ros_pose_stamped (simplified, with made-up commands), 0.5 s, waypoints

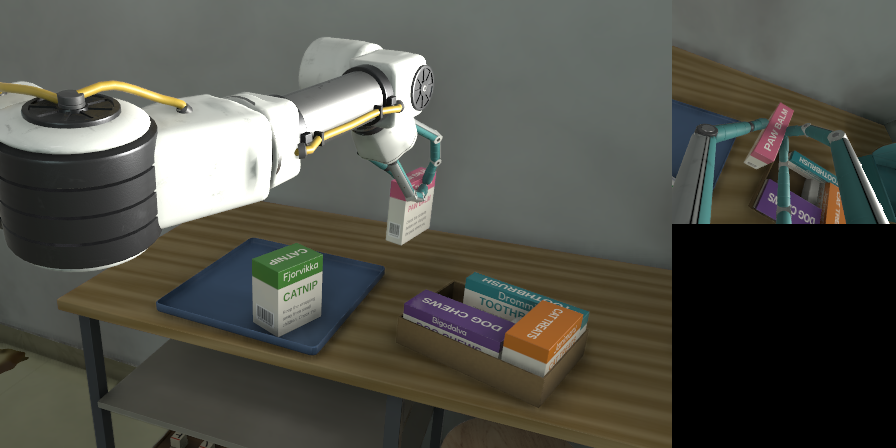R 522 -724 219, 74 -24 -63, -31 -95 -1, 18, tips 0 -33 199, 6 3 198, -7 3 199. Base. Camera -368 -848 510, 89 26 -38, 29 -96 4
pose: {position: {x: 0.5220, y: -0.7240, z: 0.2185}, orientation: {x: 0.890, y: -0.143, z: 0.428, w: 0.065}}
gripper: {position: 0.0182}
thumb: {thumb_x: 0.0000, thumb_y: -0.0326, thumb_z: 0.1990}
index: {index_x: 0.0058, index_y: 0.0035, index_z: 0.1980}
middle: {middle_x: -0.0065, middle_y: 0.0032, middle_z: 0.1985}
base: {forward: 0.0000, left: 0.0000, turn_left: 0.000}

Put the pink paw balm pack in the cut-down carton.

pose: {position: {x: 0.5069, y: -0.7948, z: 0.1785}, orientation: {x: 0.886, y: -0.167, z: 0.425, w: 0.083}}
gripper: {position: 0.0029}
thumb: {thumb_x: 0.0000, thumb_y: -0.0177, thumb_z: 0.1961}
index: {index_x: 0.0017, index_y: -0.0066, index_z: 0.1949}
middle: {middle_x: -0.0013, middle_y: -0.0069, middle_z: 0.1952}
